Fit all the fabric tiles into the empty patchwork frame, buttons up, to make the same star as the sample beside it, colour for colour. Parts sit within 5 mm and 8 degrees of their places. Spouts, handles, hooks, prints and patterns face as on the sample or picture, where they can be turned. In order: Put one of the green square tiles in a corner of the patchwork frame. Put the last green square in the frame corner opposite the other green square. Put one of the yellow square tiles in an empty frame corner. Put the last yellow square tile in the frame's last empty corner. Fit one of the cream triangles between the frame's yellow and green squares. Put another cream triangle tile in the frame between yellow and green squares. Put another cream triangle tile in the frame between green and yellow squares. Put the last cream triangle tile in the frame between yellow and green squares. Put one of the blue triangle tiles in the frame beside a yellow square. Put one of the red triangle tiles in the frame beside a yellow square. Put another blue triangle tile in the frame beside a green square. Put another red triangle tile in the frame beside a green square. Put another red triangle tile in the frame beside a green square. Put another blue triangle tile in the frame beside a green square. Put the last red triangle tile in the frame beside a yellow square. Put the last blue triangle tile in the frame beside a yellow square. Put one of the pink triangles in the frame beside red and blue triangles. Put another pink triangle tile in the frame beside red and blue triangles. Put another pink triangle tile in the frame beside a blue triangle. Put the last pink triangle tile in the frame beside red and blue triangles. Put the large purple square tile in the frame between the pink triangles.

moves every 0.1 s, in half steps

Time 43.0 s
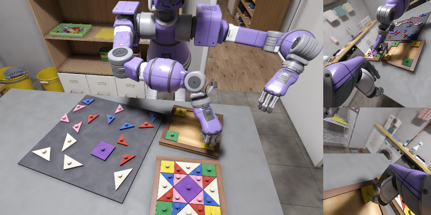C541 R541643367500600499543500410014t515527625i515567626m507545571r490540565e461596420 L594621391500600500573500568025t515473624i521433625m504433625r488433622e628598472

R446488479m500500502
R429496473e444494500
R418500468e437492502
R410500464m499499501
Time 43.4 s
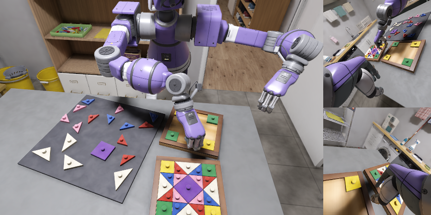C541 R524642361500600499543500410014t515527625i515567626m507545572r490540566e450594420 L594621391500600500573500568025t515473624i521433625m504433625r488433622e628598472

R408500463
R405500462m500499501
R406502465m500500501
R406500463m500500501
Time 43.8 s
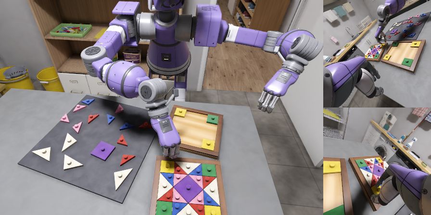C541 R504642352500600500543500410014t515527625i515567626m506544574r490540566e437596422 L594621391500600500573500568025t515473624i521433625m504433625r488433622e628598472

R405500462500498500500e455498513
R408502463e464496511
R406500463
R406500465
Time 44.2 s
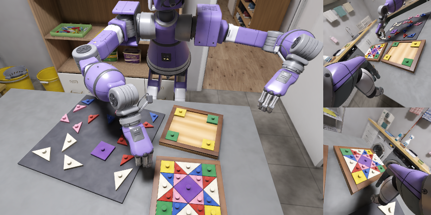C541 R483642344500600500544500410014t515527625i515567626m506544574r490540566e428596425 L594621391500600500573500568025t515473624i521433625m504433625r488433622e628598473

R416502467
R421506469
R440512476
R453518481
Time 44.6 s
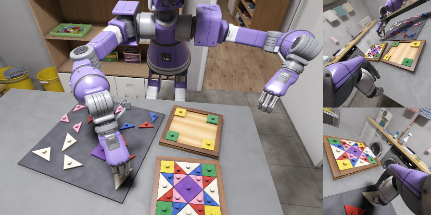C541 R469644338500600500544500410014t515527625i515567626m506544574r490540566e425597427 L594621391500600500573500568025t515473624i521433625m504433625r488433622e628598472

R472518488
R485516494
R496508499
hold
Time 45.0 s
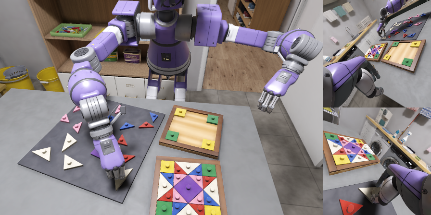C541 R465647337500600500544500410014t515527625i515567626m506544574r490540566e425599427 L594621391500600500573500568025t515473624i521433625m504433625r488433622e628598472

R500500500
hold
R500502500t500503500i500496500
R500510500t500506500i501493500
R501520498
R501520498t500505500i501493500
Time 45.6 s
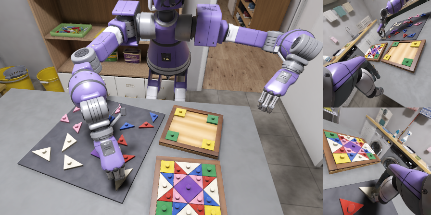C541 R465649337500600500544500410006t515531625i516562626m506544574r490540566e425600427 L594621391500600500573500568025t515473624i521433625m504433625r488433622e628598472

R500514500t500505500i500494500
Rt500505500i500494500
Rt500503499i500496499
Rt501506498i501493497m500500497r500500498
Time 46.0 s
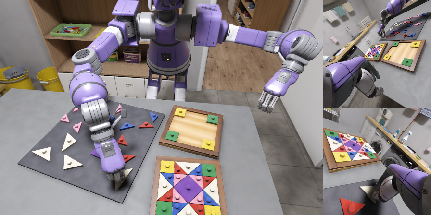C541 R465650337500600499544499410003t515534625i516559627m506544574r490540566e426601427 L594621391500600500573500568025t515473624i521433625m504433625r488433622e628598473

Rr500500497
Rt501509498i502491498m500500497
R499500502t501508498m500500497r500500497
R499486502
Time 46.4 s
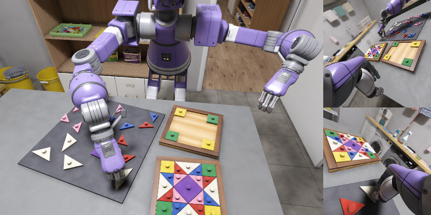C541 R465651337500600499544499410002t515534625i516558626m506544571r490540563e425601427 L594621391500600500573500568025t515473624i521433625m504433625r488433622e628598472

R503472503502498501500i501491497m500500497r500501497e499478496
R518460509500496500500
R534460519500496500500m500500497
R552474530500496500500
